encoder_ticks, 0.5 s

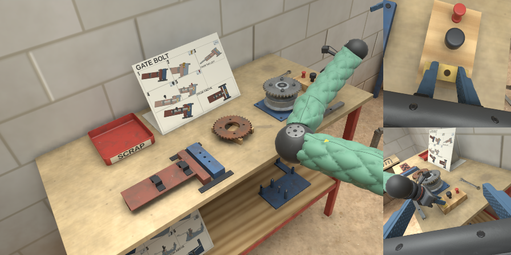R joints 22 50 39 122 -82 88 -5, 565 -549 292, 74 62 -27, 62 -78 -8, 110. L joints 86 0 -81 98 -124 90 72, 696 -331 56, 50 -20 -84, -38 -92 0, 29. Torso joints 485. Base. Camera 423 875 767, 52 -59 -62, -81 -58 -12
2299,2615,2493,3439,1115,3053,1988,110,3032,2054,1127,3166,638,3071,2871,29,485,0,0,2048

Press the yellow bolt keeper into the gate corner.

2299,2615,2493,3439,1115,3053,1988,110,3042,2053,1140,3166,650,3077,2869,0,485,0,0,2048
